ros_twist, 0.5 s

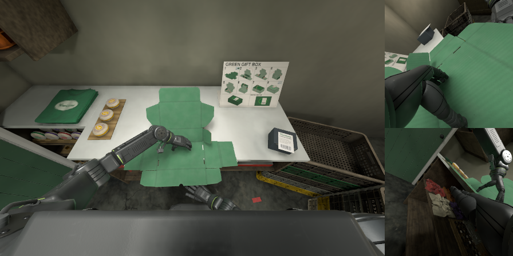R 225 -18 744, 21 27 -94, 57 75 34, 25, tips 46 87 62, 23 121 81, 4 129 85, -15 121 82, -33 103 72. L 447 63 833, 1 -2 -100, -7 100 -2, 81, tips 13 8 103, 18 -89 104, 3 -90 105, -11 -90 102, -23 -88 85. Base. Head 0 55. Camera 120 1 1514, 57 0 -82, 0 -100 0

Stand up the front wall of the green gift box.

right_twist: {linear: {x: -0.002, y: 0.000, z: 0.069}, angular: {x: -0.02, y: 0.01, z: -0.01}}
right_gripper: {position: 0.025}
right_thumb: {thumb_x: 0.000, thumb_y: 0.000, thumb_z: 0.000}
right_index: {index_x: 0.000, index_y: 0.000, index_z: 0.000}
right_middle: {middle_x: 0.000, middle_y: 0.000, middle_z: 0.000}
right_ring: {ring_x: 0.000, ring_y: 0.000, ring_z: 0.000}
right_little: {little_x: 0.000, little_y: 0.000, little_z: 0.000}
left_twist: {linear: {x: 0.000, y: 0.000, z: 0.000}, angular: {x: 0.00, y: 0.00, z: 0.00}}
left_gripper: {position: 0.081}
left_thumb: {thumb_x: 0.000, thumb_y: 0.000, thumb_z: 0.000}
left_index: {index_x: 0.000, index_y: 0.000, index_z: 0.000}
left_middle: {middle_x: 0.000, middle_y: 0.002, middle_z: 0.002}
left_ring: {ring_x: 0.000, ring_y: 0.000, ring_z: 0.000}
left_little: {little_x: 0.000, little_y: 0.000, little_z: 0.000}
cmd_vel: {linear: {x: 0.000, y: 0.000}, angular: {z: 0.000}}
head: {pan: 0.00, tilt: 0.00}
